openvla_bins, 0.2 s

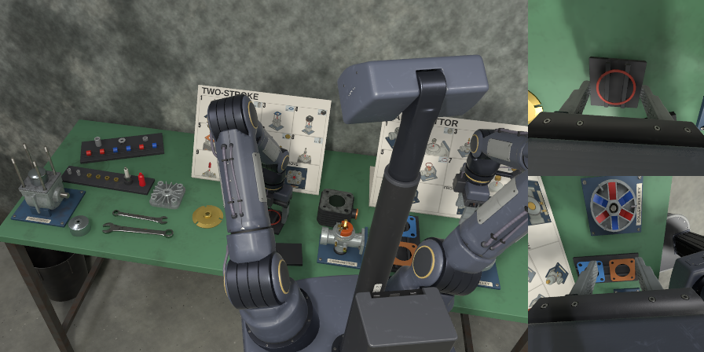R 510 91 1294, -2 73 68, -16 67 -73, 56. L 21 115 1504, -2 73 68, 92 28 -28, 75. Base. Camera 1137, 2 -73 -68

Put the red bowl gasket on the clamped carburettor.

128 128 128 128 128 128 131 128 128 128 128 128 128 175 128 128 128
